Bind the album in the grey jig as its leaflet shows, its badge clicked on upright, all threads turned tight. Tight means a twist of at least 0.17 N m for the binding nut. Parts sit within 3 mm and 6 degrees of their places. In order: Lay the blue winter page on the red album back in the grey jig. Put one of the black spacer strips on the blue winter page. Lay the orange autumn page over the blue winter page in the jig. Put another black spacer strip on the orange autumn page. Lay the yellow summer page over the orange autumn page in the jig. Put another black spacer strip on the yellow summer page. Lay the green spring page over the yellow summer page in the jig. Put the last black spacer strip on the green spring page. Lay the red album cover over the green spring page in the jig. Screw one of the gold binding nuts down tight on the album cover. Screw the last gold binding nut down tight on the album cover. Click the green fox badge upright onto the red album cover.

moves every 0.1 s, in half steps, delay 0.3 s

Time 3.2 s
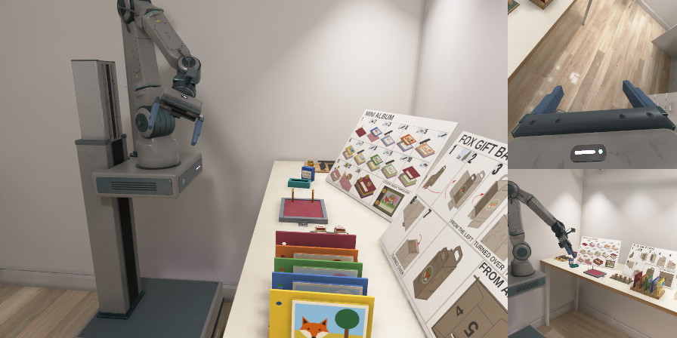C515 R445538471490572431415458469110e400444560

hold
B500500498
B501500491
B502500482
B503500472
B504500463
B505500455
R499500498 B505500449
B506500443
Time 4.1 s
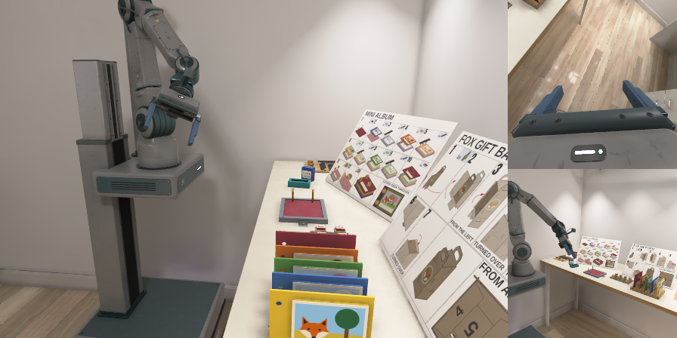C515 R442538468487572432413458473110e401444560

B507500437
R500500500 B508499430
B508499425
R498500501 B508499422
B508499420
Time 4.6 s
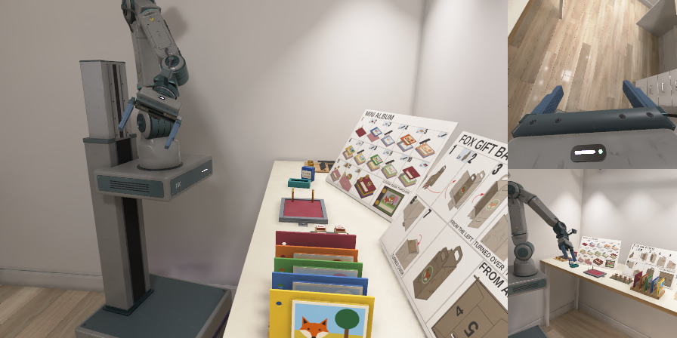C515 R427538460473572436410458490110e405444558

B509499418
B509499417
B509499418
B508499419
B508499421
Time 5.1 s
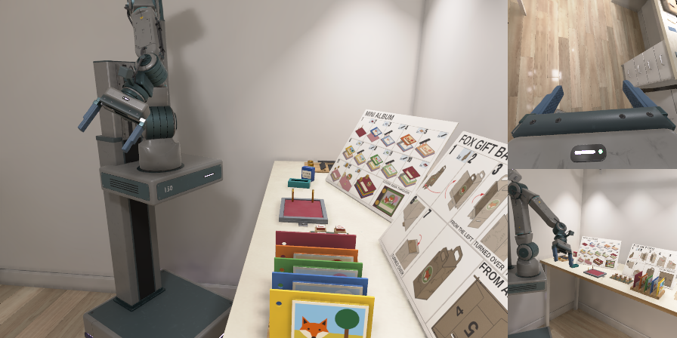C515 R400538454454572448411458520110e411444554

B508499424
B508499429
B507499434
B507499439
R500500500 B506499446
